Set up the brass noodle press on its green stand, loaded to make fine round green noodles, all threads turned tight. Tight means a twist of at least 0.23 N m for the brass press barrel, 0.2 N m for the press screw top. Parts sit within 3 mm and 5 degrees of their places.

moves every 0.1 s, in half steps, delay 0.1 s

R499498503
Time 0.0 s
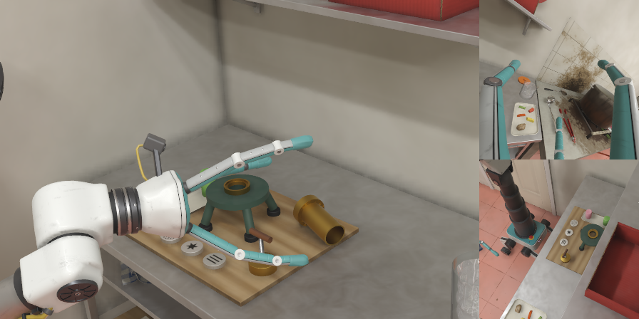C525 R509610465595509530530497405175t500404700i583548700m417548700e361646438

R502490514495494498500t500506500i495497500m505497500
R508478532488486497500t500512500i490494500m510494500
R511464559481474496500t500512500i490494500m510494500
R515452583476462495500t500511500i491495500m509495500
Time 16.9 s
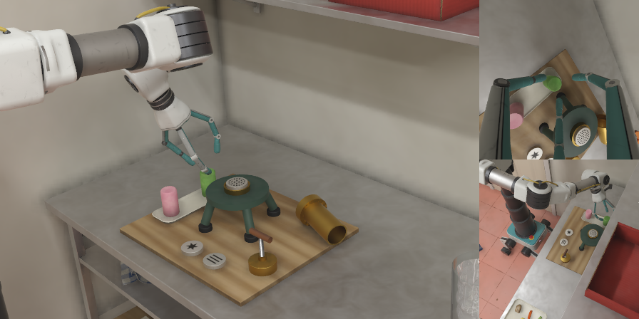C525 R466685646536589527588477458063t500462699i533519699m467519699e468581550

R497502499
hold
hold
R496516502i499499500m502499500
R496534502t500505500i493496499m507496499
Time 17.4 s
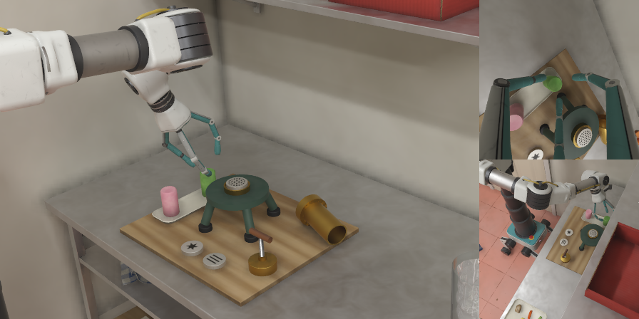C525 R466686645536589528588477457063t500462699i533519699m467519699e468581551

R496548502t500501500i499499500m502499500
R496548502t500502500i497498500m503498500
R496542500t500499501i502501501m498501501
R496534500
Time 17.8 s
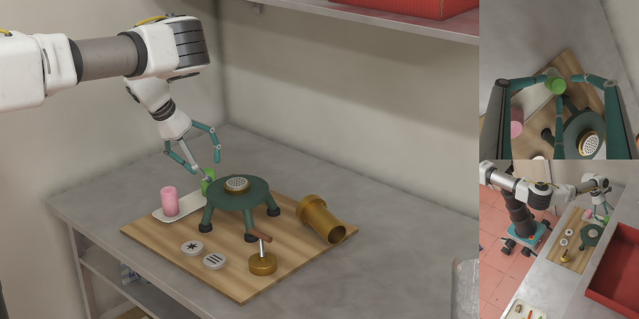C525 R466692646536589528588477457056t500464699i530517699m471517699e466585552

R497520499
R497512499
hold
hold
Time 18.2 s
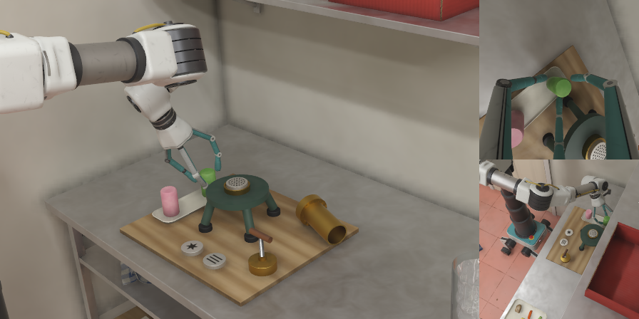C525 R466697646536589528588477458058t500464700i530518700m470518700e465588552

hold
hold
Rt500506500i496497500m505497500
hold
Rt500506500i495497500m505497500
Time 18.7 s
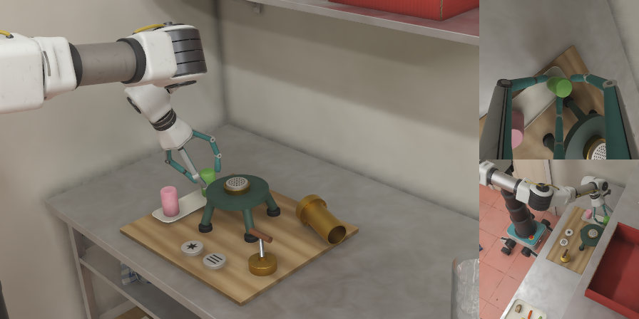C525 R466697646536589528588477458052t500468700i528516700m472516700e465589552

Rt500506500i495498500m505497500
Rt500506500i495498500m505497500
Rt500506500i495498500m505497500
Rt500506500i500500499m501500500
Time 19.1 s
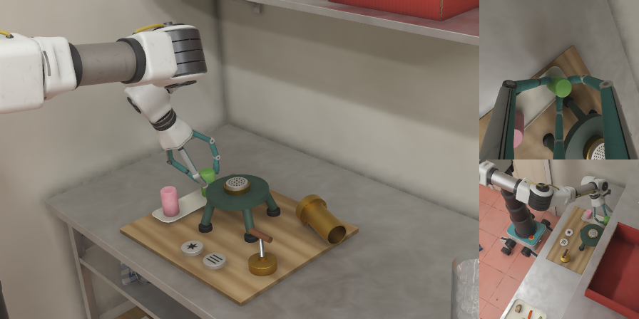C525 R466697646536589528588477458040t500475700i524514700m477513700e465589552

Rt500504498i495497498m505497498
Rt500506498i491494497m509494497
hold
R498488501i492496499m508495498
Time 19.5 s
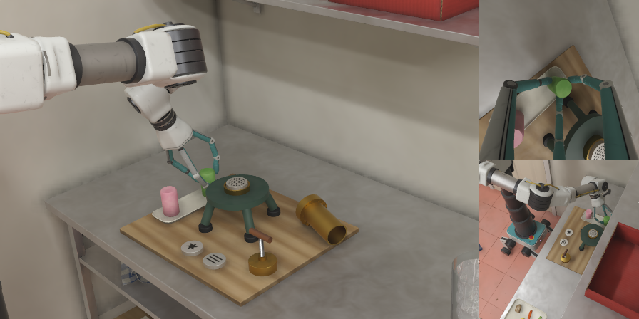C525 R466697646536589528588477458037t500477699i523513699m478513700e465589552

R498472501
R499448498500502500500
R499424494
R507406482500506500500
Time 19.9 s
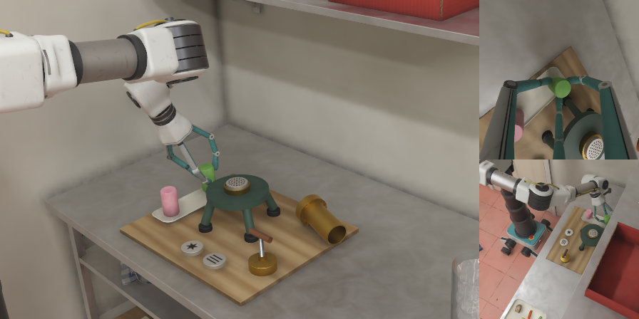C525 R466693646536589528587477457036t500477699i521513700m478512700e466587552

R520396462498512501500e537428470
R534400439498516501500
R545414419496518502500
R551430403499518503500
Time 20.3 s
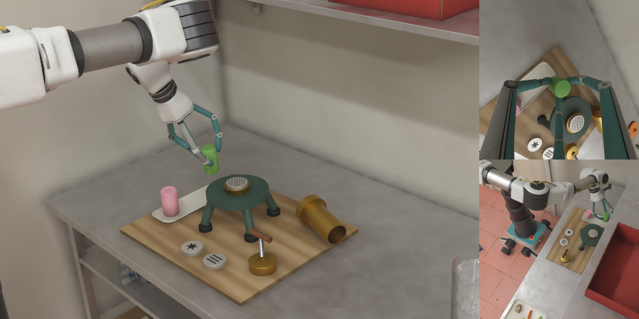C525 R470678639538589525585478452035t500477699i521513700m479512700e472576547

R557444396499518503500i495496498m508497498
R556454394498518501500
R554462399496516502500
R544476417498512501500
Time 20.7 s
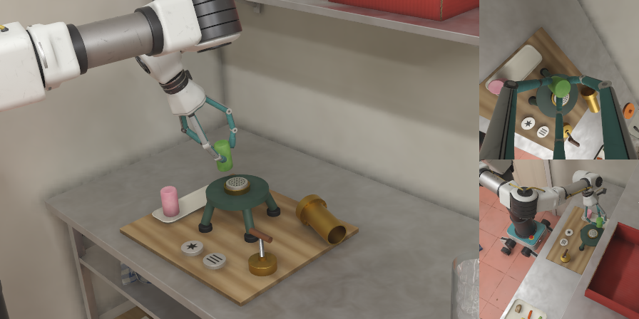C525 R479669623539590521580478444035t500477699i521512699m479513700e481568534

R530498440498508501500
R515510465
R506512484
Ri494498499m506495498
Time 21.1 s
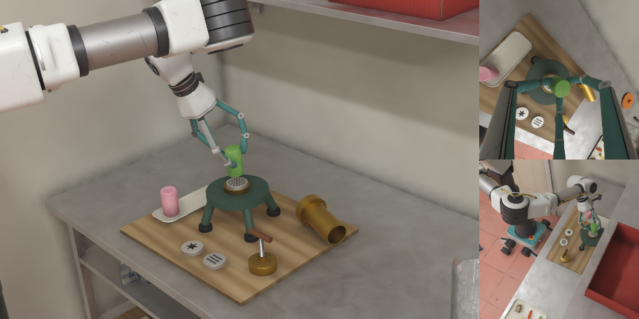C525 R485669613539590519578479441035t500477699i521512699m480513700e486565524

hold
hold
R497498499
hold
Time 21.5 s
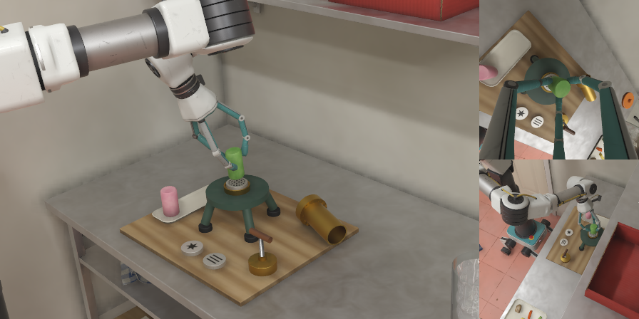C525 R485669613539590519578478441034t500477699i521513699m479511700e486566524

hold
R497502499498500501500i495496499m508497498
R497506499
R497510499497500503500
R498512501497500503500
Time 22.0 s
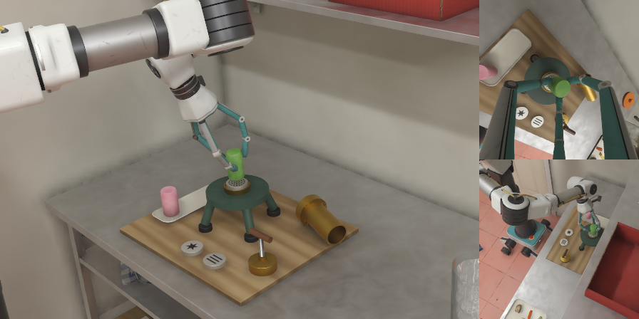C525 R485670612539590518578478441034t500477699i521512700m480512700e486566524

R498512501
R498510501499500503500
R496506500
hold
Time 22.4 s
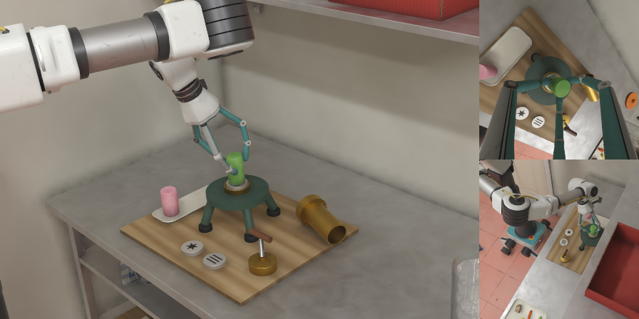C525 R485672612537591517578479441034t500477699i522512700m480512700e486568525

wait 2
Rt500502499i497499499m503498499
R498496501t500499500i500500501m500500501
Ri501500500m499501500
Rt500499500i501501500m499501500
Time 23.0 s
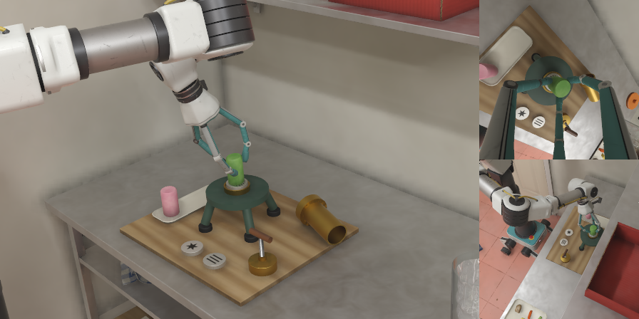C525 R485673612537591517578480441036t500477699i522512700m479512700e486568524

Rt500498500i502501499m498501499
R497494499t500497500i503501500m498501500
R497476499t500491500i507504500m493504500
R499452498t500487500i510506500m489506500
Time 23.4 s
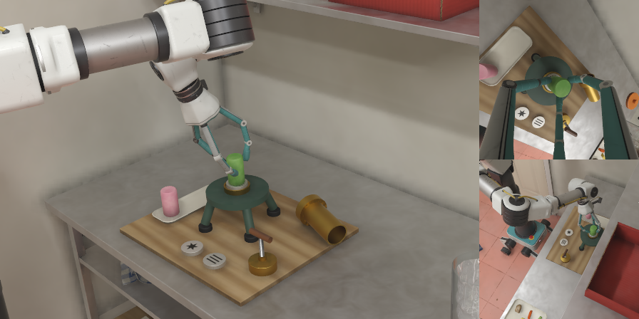C525 R485673612537591517578480441041t500474699i524514700m477514700e486568524

R510426489502494499500t500484500i513508500m486508500
R529414476504488500500t500484500i514509500m485508500e521450434
R560432453508480499500t500488500i511507500m489506500
R587464435511474500500t500493500
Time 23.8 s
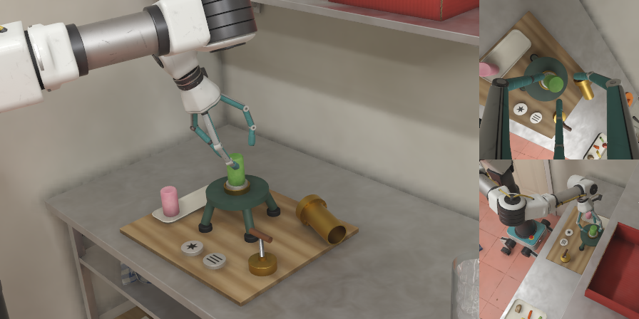C525 R487663611537591519580480443076t500455700i539522700m462522700e487563520

R605500421510472498500
R613522419506470499500
R611534420499472498500
R612538422495472498500e509524406
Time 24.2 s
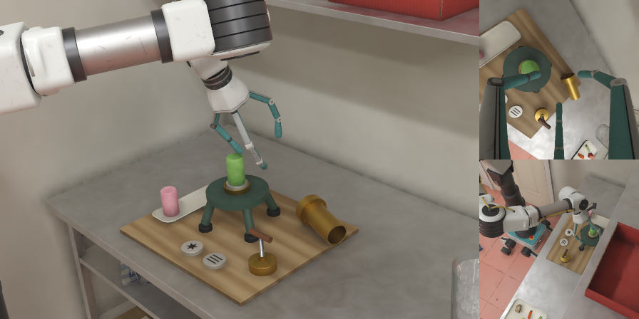C525 R502661601533590528587482454090t500449700i545526700m456525700e493562499

R609542425490472498500
R609546425486472498500
R601560433480472500500
R589576443474474501500
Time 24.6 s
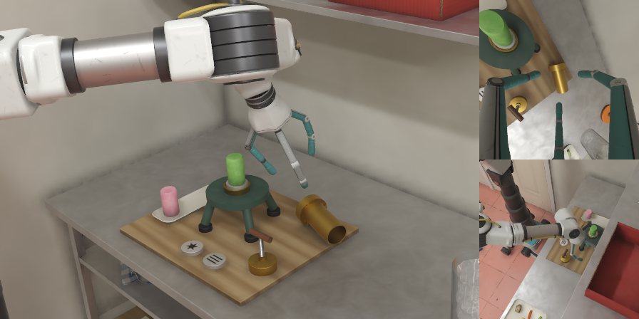C525 R520668589529591529593480469090t500449700i545526700m456525700e494566486

R566596457474478501500
R544602472476480500500
R523592483483486501500
R509570491
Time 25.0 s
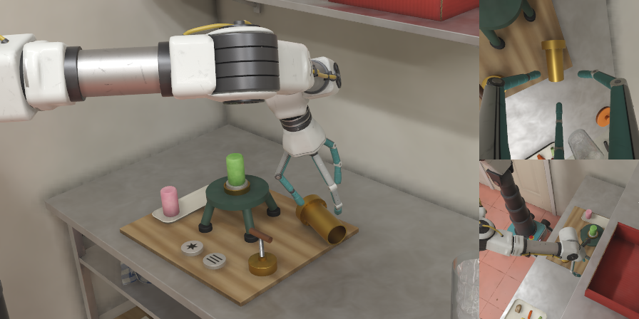C525 R532682580525595520596478484090t500449700i545526700m456525700e494573488

R503544497
hold
R497508499499500498500
hold
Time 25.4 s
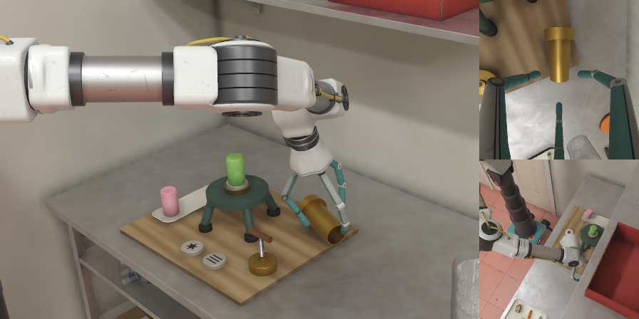C525 R534691579524596517597478489090t500449700i545526700m456525700e493579492

hold
hold
R496496502
hold
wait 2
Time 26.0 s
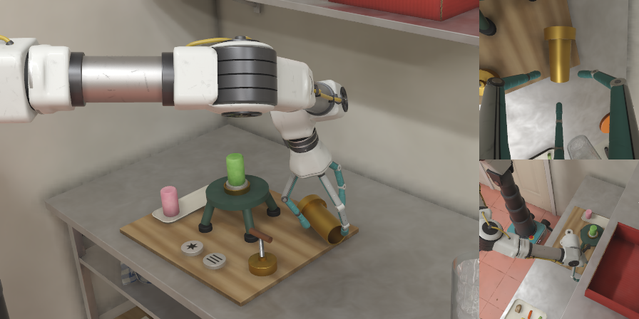C525 R534692579525595517597477489090t500449700i545526700m456525700e493579492

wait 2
R502512504
R505530506
R509544509
R509548511
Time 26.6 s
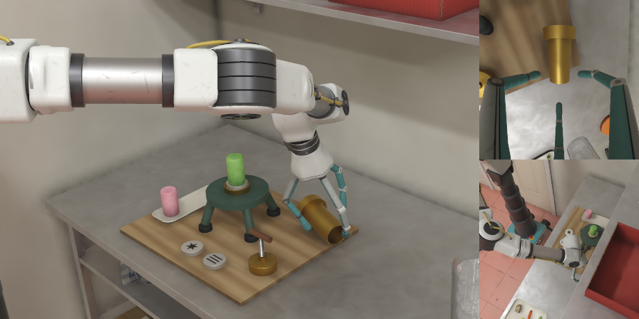C525 R535695580525595517597477489090t500449700i545526700m456525700e493580493

R508542508
R505532506
R502520504
hold
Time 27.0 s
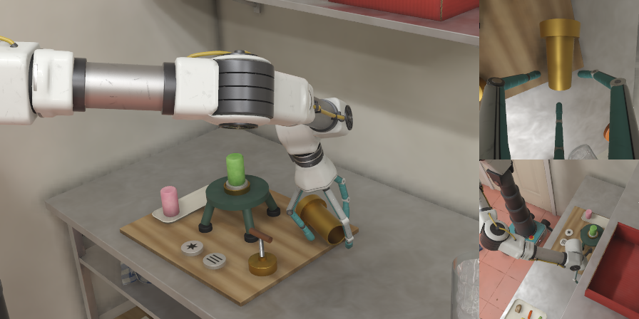C525 R536702581524596517597477489090t500449700i545526700m456525700e492585497

hold
hold
hold
Rt500517500i484491500m511494500
Rt500512502i488493502
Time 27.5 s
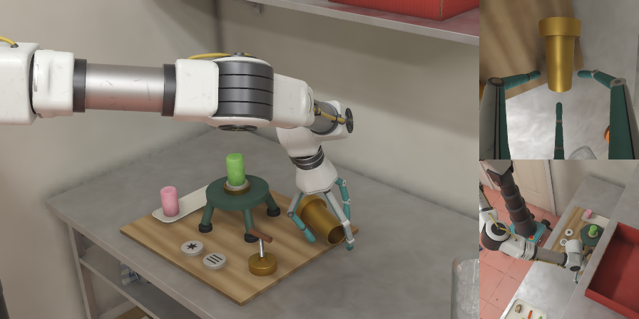C525 R537702581525595517597477489089t500449700i544526700m456525700e492586497

Rt500511502i489493502m509495500
Rt500511501i489493501
Rt500513500i487492500
Rt500514500i486492499
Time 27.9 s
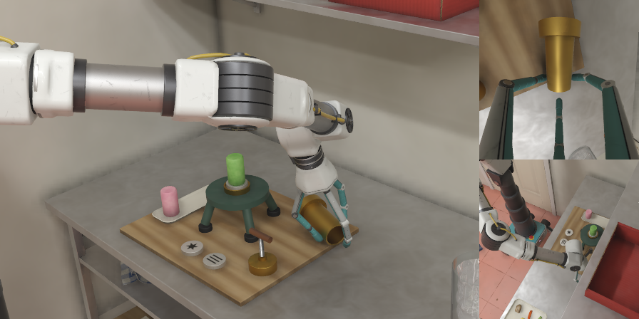C525 R537702581525595517597477489059t500466702i530518702m467519700e492586497

Rt500515499i485490498
Ri486488498
Rt500511498i487486497
Ri487484497
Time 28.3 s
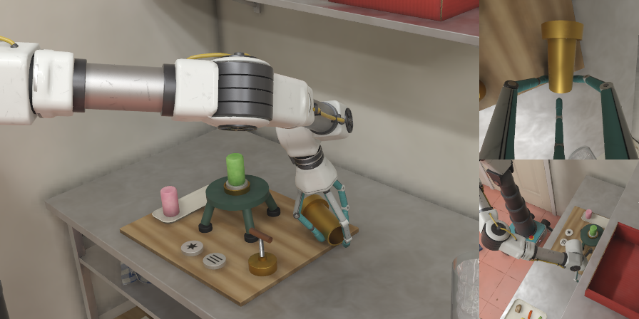C525 R537702581525595517597477489056t500470703i529522704m467519700e492586497

hold
hold
R496486500
R492472497499500503500
R489456485496500506500e505476482
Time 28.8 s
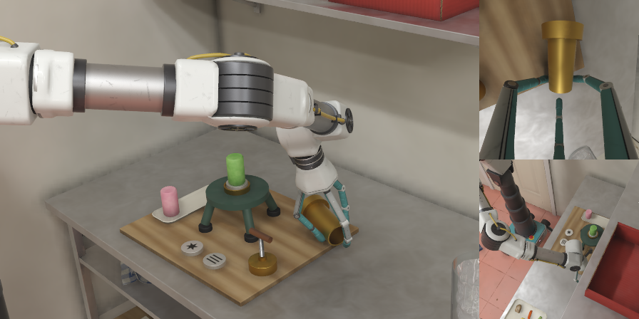C525 R537702581525595517597477489056t500470703i529521704m467519700e492586497

R486442473493498510500e506466475
R482432460489498514500
R477426458485498520500
R471424474483498525500
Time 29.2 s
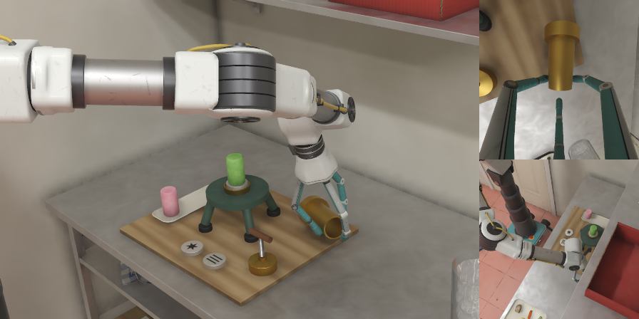C525 R535695578521597514598481490056t500470703i528521704m467519700e493581494

R465428500480498529500
R461444535482498528500
R458462563486498522500
R457480576491498515500
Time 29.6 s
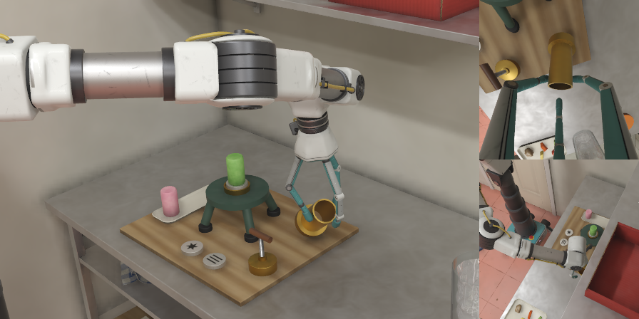C525 R530685575507600504599494492056t500469703i528521704m467519700e493577496

R457488580495498509500
R461496570
R468500556
R475500542
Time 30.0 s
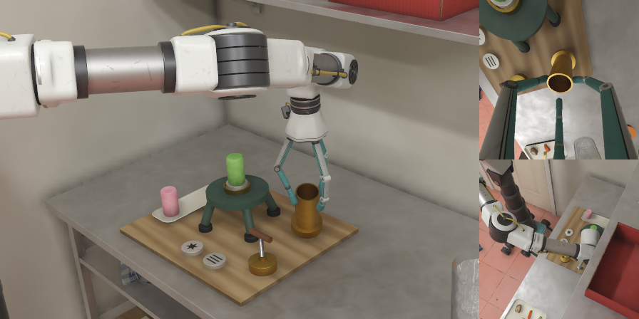C525 R523682587500600500600500493056t500470703i527522704m467519700e491579509

R483500530
R488498516
hold
R495496502
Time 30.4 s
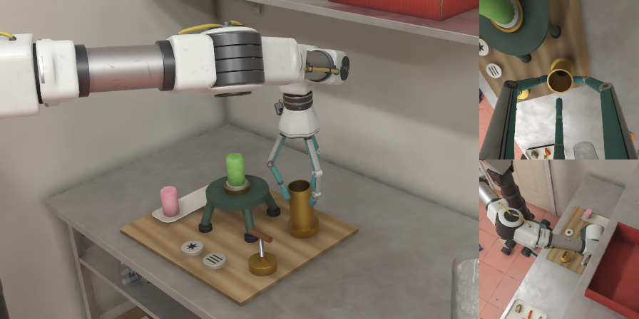C525 R520683593500600500600500493056t500470703i527522704m467519700e489580514

hold
hold
Rt500505499i494492499
Rt500501500i500500501
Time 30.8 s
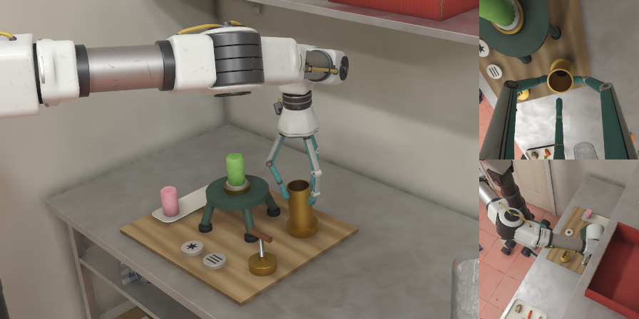C525 R520683593500600500600500493056t500470703i527522704m467519700e489580514

Rt500499500i501500500m499501500
Rt500498500i501500499m498501500
Rt500497500i501499499m497502500
R496496502499500498500t500496500i501500499m497502500
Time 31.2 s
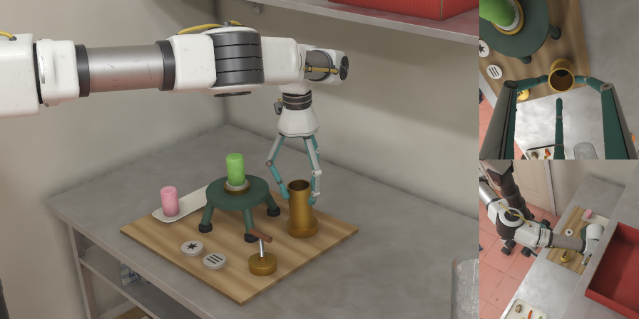C525 R520683593500600500600500493060t500469703i530525704m466520700e489580514

R492500508498500496500t500492498i505499497m493504500
R488502516497500493500t500490497i508498496m489506500
R482504523493500490500t500491497i509497495m489506499
R481506526492500488500t500496499i507496497m494503500
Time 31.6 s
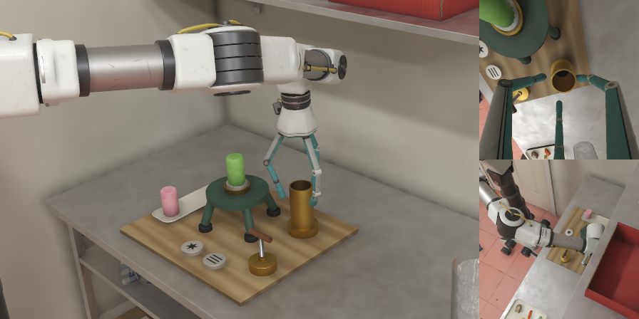C525 R520683594501600499600499493075t500460701i535526701m459524700e489580516

R484504523493500490500i501498499m499500500
R489504516497500493500t500501500i498499501m502499500
R492500508i496500501m504498500
Rm504498500
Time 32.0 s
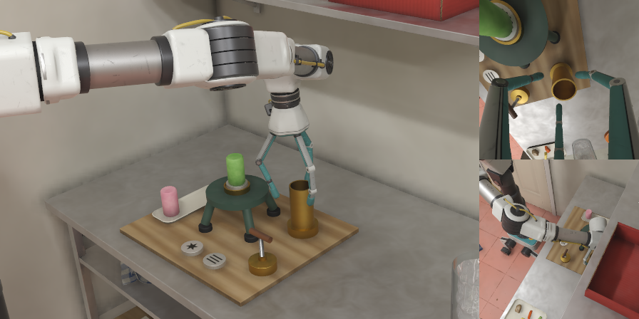C525 R518684598506600496600493493083t500456700i540522699m453527700e487579521

R496498500499500498500m504498500
Rm504498500
Rm504497500
Rm504497500
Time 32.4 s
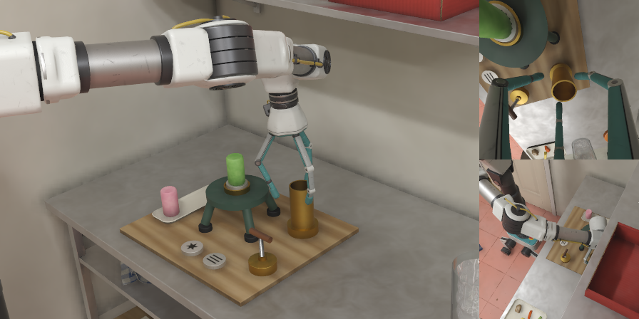C525 R518685598508600496599492493077t500456700i538522699m458524699e487579521

Rm503498500
hold
R497498499
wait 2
R506498499t500503500i497498500m503499500
R511498500t500508499i491495499m509495499
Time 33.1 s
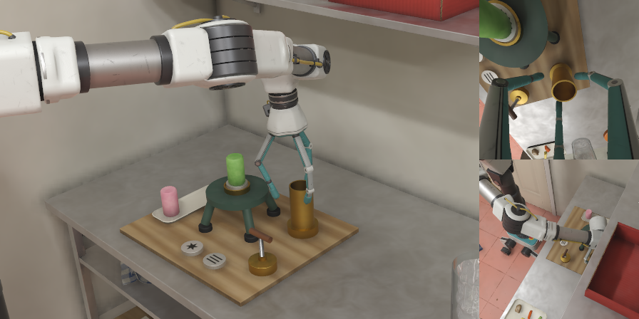C525 R518685598508600496599492493074t500456700i538522699m462522700e487579521

R511498500t500503500i497498500m503498500
Rt500498500i502501500m498501500
hold
Rt500498500
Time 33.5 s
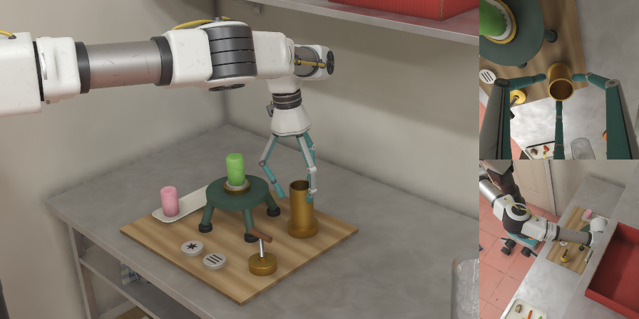C525 R520685598508600496599492493065t500460700i533520699m466519699e486580522

hold
hold
Rt500505500i496498500m504498500
hold
Rt500505500i496497500m504498500
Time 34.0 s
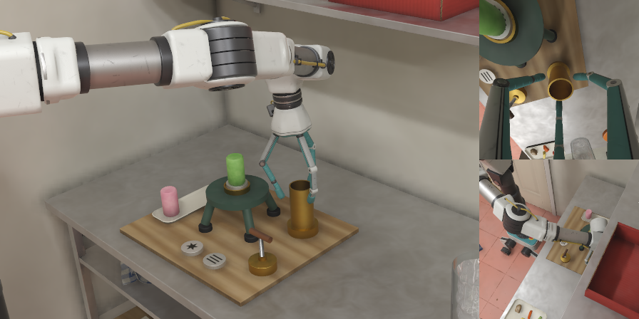C525 R520685598508600496599492493066t500461700i534520699m466520699e486580522

Rt500505500i496497500m504498500
Rt500505500m504498500
Rt500505500i496498500m504497500
Rt500505500i496498500m504497500
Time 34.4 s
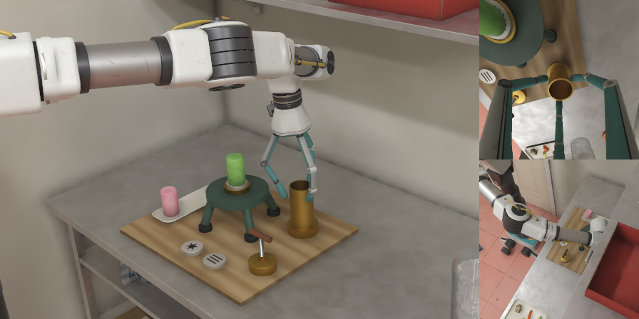C525 R520685598508600496599492493054t500468700i530517699m471517699e486580522

Rt500506500i496498500m504497500
Rt500506500i501500500m504498500
Rt500506498i493496498m507497498
Rt500515495i479488494m520489494
Rt500525491i467481488m532481488
R494488496t500528490i464479486m534480486
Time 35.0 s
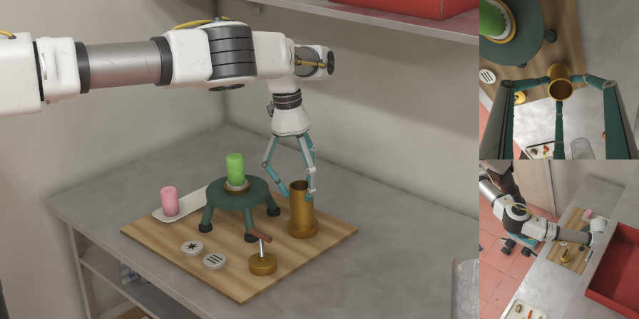C525 R520685598508600496599492493046t500473699i527516699m475515699e486580522

R487474490t500527491
R472456477502498499500t500526492
R452444460506492495500t500525492i465478486m534480486
R436432445515480489500e535428392
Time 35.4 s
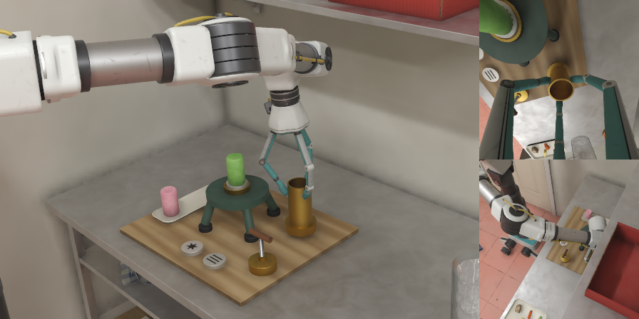C525 R518682596508600496599492494045t500474698i527517699m475515699e488578520

R434426440526466480500
R441418445533454472500
R451410458536448467500
R461398476530442465500
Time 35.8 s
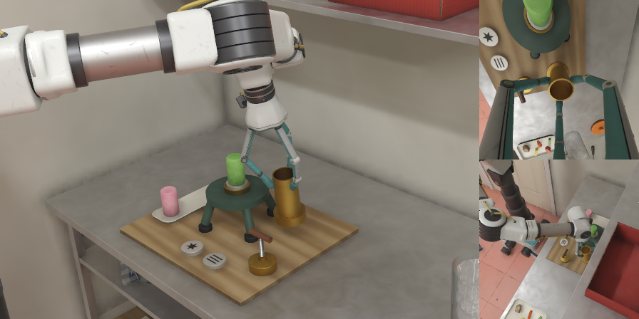C525 R510671588519597512597480510045t500474698i527517699m475515699e493566500

R472382491518436468500
R473374508507432471500
R468372525495430474500e490444474
R455386546483430481500e490444517
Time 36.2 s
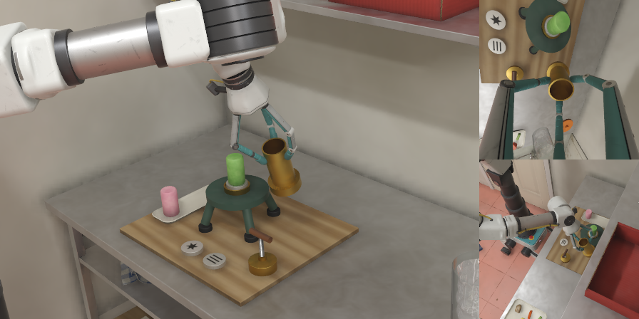C525 R507653588528591531584461539045t500474698i527517699m475515699e493556483

R442406567470432491500e490450570
R435432581460436503500e488466610
R434454588453440512500e483484639
R434470588454446519500e476498648
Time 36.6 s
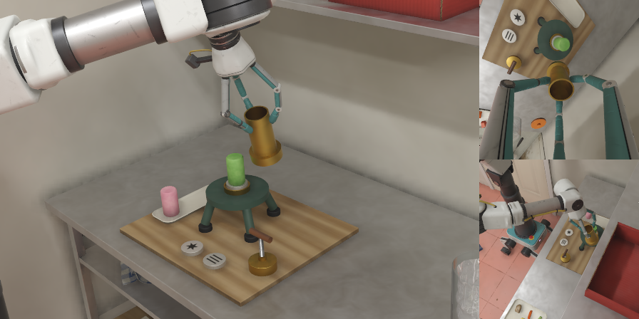C525 R498639597521594525561467572045t500474698i527517699m475515699e491548491

R432478587460452518500i465477486m535481486
R437490574470464516500
R451504552
R469514529494490505500
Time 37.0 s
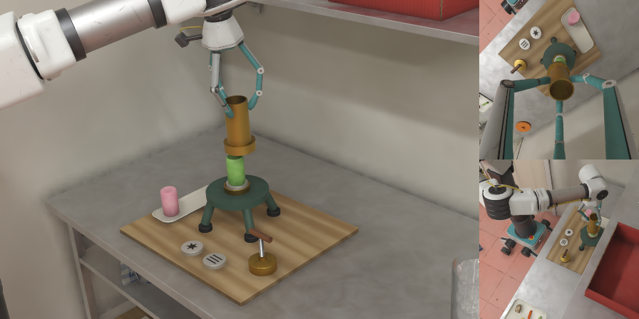C525 R487637609508599507543490590045t500474698i527516699m476515699e487548515

R483512512i465478486m534480486
R493504503
hold
R496498502
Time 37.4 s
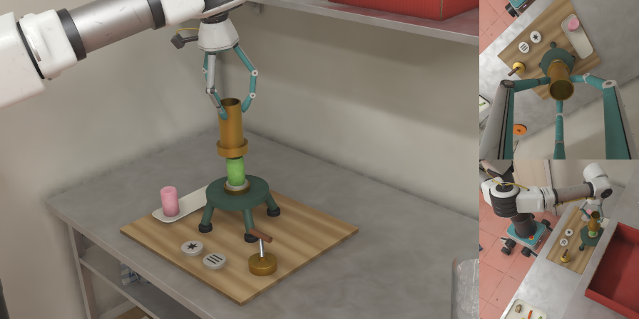C525 R485640612506600506541492591045t500474698i527516699m476515699e485550520

hold
hold
hold
R497504499
R497516497
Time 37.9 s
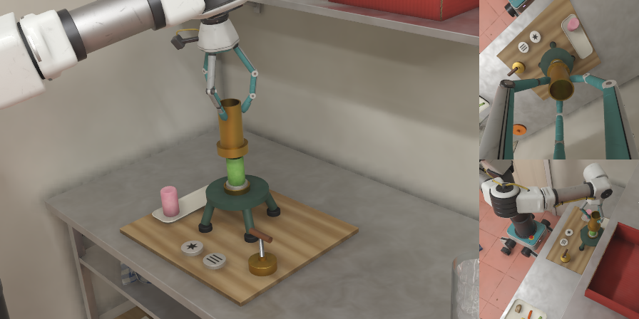C525 R485640612506600506541492591045t500474698i527516699m476515699e485550520

R498532496
R498544496502500499500
R497552499
R497556497
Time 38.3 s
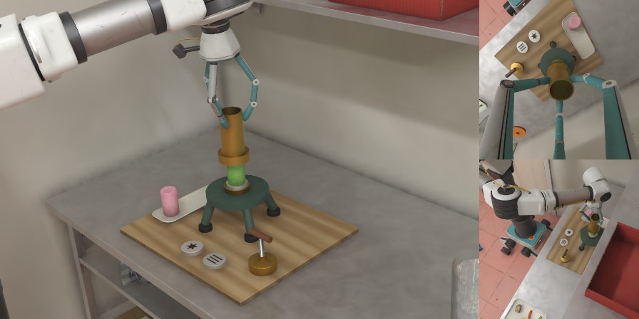C525 R485646612506600506541492591045t500474698i527516699m476515699e486552520

R496556500t500524493i464479486
R496550500
R496540500
R496528500
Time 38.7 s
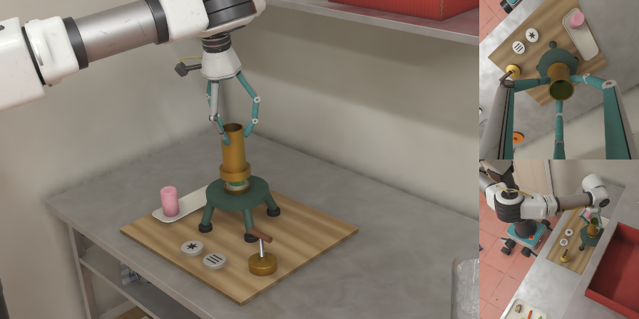C525 R485655612506600507541491591045t500474698i527516699m475515699e486558521

R497516499
hold
hold
R496496500
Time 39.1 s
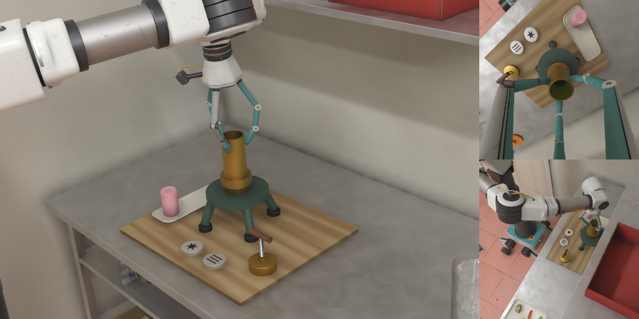C525 R485659612506600507541491591045t500474698i527516699m475515699e487560522

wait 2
R496498502
R496502502
R496506502
R497510499
